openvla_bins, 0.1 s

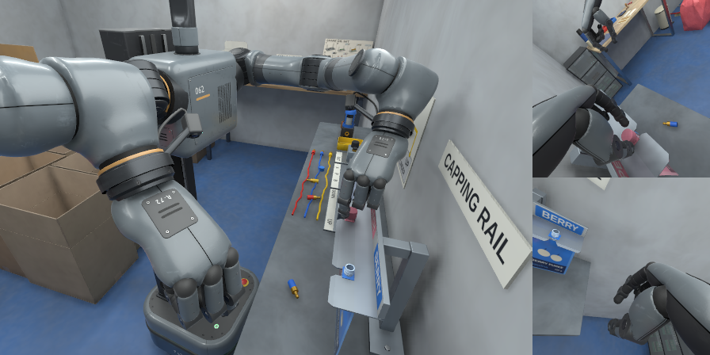R -67 131 298, -4 86 51, 74 37 -56, 13, tips 17 26 123, 25 67 125, 6 44 75, -13 40 67. L 156 53 487, -3 85 52, 56 -42 72, 12, tips 16 -26 124, 25 -65 125, 6 -45 64, -14 -43 57. Base. Camera 1358, 3 -86 -51

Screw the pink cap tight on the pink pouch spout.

128 128 128 128 128 128 35 128 128 128 128 128 128 128 128 128 128 128 128 128 127 127 129 105 114 40 128 127 129 128 128 128 128 129 129 128 128 128 128 128 128
